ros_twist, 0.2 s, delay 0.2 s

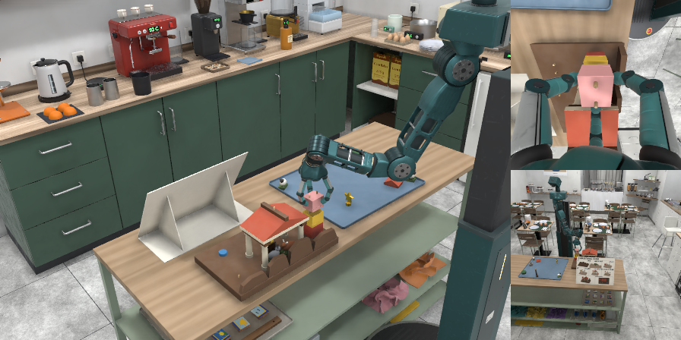R 378 266 176, 0 -2 -100, -86 51 -1, 52, tips 0 -35 152, 30 17 152, -29 17 152. Base. Camera -636 1324 1111, 68 -54 -49, -64 -77 -4

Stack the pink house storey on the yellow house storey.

twist: {linear: {x: 0.001, y: -0.005, z: -0.017}, angular: {x: 0.06, y: -0.06, z: 0.00}}
gripper: {position: 0.037}
thumb: {thumb_x: 0.000, thumb_y: 0.000, thumb_z: 0.000}
index: {index_x: 0.000, index_y: 0.000, index_z: 0.000}
middle: {middle_x: 0.000, middle_y: 0.000, middle_z: 0.000}
cmd_vel: {linear: {x: 0.000, y: 0.000}, angular: {z: 0.00}}
